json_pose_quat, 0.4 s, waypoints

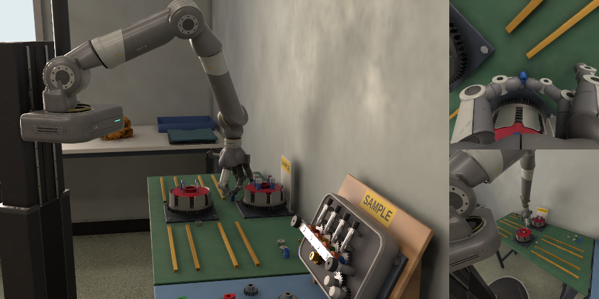R 466 353 29, 0 0 -100, 24 97 0, 8, tips 0 -18 158, 30 103 172, 0 13 160, -30 108 170. Base. Camera 1012 -1365 594, -31 93 -22, 95 32 -1
{"arm": {"position": [0.466, 0.353, 0.029], "rotation": [0.000, 0.123, 0.992, 0.000], "gripper": 0.008, "thumb": [0.000, -0.018, 0.158], "index": [0.030, 0.103, 0.172], "middle": [0.000, 0.013, 0.160], "ring": [-0.030, 0.108, 0.170]}, "base": [0.000, 0.000, 0.000]}

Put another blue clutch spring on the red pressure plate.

{"arm": {"position": [0.460, 0.341, 0.079], "rotation": [0.002, 0.129, 0.992, 0.003], "gripper": 0.000, "thumb": [0.000, -0.016, 0.156], "index": [0.030, 0.100, 0.174], "middle": [0.000, 0.008, 0.158], "ring": [-0.030, 0.106, 0.171]}}
